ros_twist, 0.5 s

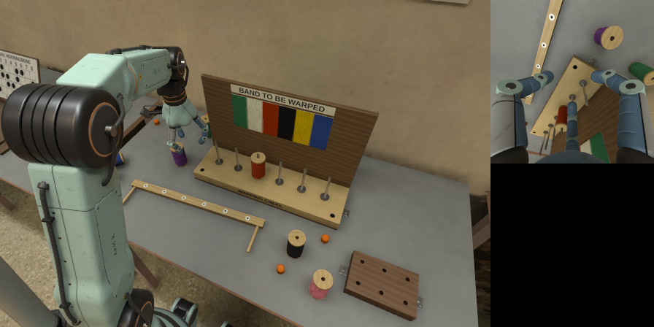R 426 137 185, 0 0 -100, 100 -1 0, 64, tips 0 -40 146, 35 20 146, -34 20 146. Base. Camera -34 -297 753, 59 31 -75, 42 -90 -4

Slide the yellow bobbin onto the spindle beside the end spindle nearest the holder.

twist: {linear: {x: -0.091, y: 0.208, z: -0.037}, angular: {x: 0.00, y: 0.00, z: 0.00}}
gripper: {position: 0.064}
thumb: {thumb_x: 0.000, thumb_y: 0.000, thumb_z: 0.000}
index: {index_x: 0.000, index_y: 0.000, index_z: 0.000}
middle: {middle_x: 0.000, middle_y: 0.000, middle_z: 0.000}
cmd_vel: {linear: {x: 0.000, y: 0.000}, angular: {z: 0.000}}
